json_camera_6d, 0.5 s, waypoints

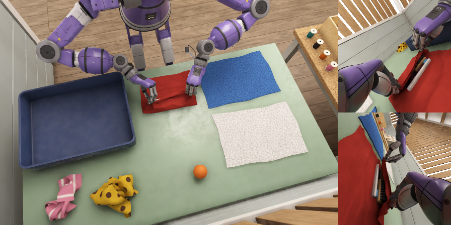R -86 -59 1078, 17 90 41, 93 -1 -36, 0, tips 15 40 125, 21 50 126, 7 49 125, -13 47 122. L 97 -103 1105, -12 64 76, 30 -70 65, 0, tips 13 -42 125, 23 -51 126, 3 -50 125, -12 -47 122. Base. Camera 1040, 1 -37 -93
{"right": {"position": [-0.086, -0.059, 1.078], "rotation": [0.318, -0.440, 0.840, 0.932, -0.015, -0.361], "gripper": 0.000, "thumb": [0.015, 0.040, 0.125], "index": [0.021, 0.050, 0.126], "middle": [0.007, 0.049, 0.125], "ring": [-0.013, 0.047, 0.122]}, "left": {"position": [0.097, -0.103, 1.105], "rotation": [-0.947, -0.302, 0.113, 0.301, -0.702, 0.645], "gripper": 0.000, "thumb": [0.013, -0.042, 0.125], "index": [0.023, -0.051, 0.126], "middle": [0.003, -0.050, 0.125], "ring": [-0.012, -0.047, 0.122]}, "base": [0.000, 0.000, 0.000]}

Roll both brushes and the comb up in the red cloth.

{"right": {"position": [-0.088, -0.066, 1.083], "rotation": [0.327, -0.450, 0.831, 0.929, -0.006, -0.369], "gripper": 0.000, "thumb": [0.020, 0.076, 0.105], "index": [0.019, 0.028, 0.115], "middle": [0.005, 0.040, 0.120], "ring": [-0.013, 0.047, 0.122]}, "left": {"position": [0.096, -0.109, 1.111], "rotation": [-0.942, -0.313, 0.117, 0.312, -0.699, 0.644], "gripper": 0.000, "thumb": [0.019, -0.072, 0.110], "index": [0.019, -0.031, 0.117], "middle": [0.005, -0.041, 0.121], "ring": [-0.012, -0.047, 0.122]}, "base": [0.000, 0.000, 0.000]}
